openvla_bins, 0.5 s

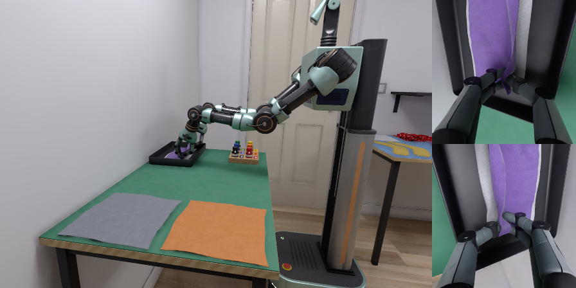R -142 6 1371, -43 89 15, -90 -44 6, 0, tips 0 -6 142, 12 7 144, -12 7 145. L -176 53 1185, -37 83 42, 90 44 -6, 0, tips 0 11 143, 12 -2 146, -12 -3 144. Base. Camera 386, 2 -97 -24

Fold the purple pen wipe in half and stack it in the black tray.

125 125 127 128 128 129 0 128 128 128 128 128 128 128 128 128 125 125 128 128 128 129 0 128 128 128 128 128 128 128 128 128 128 128 128
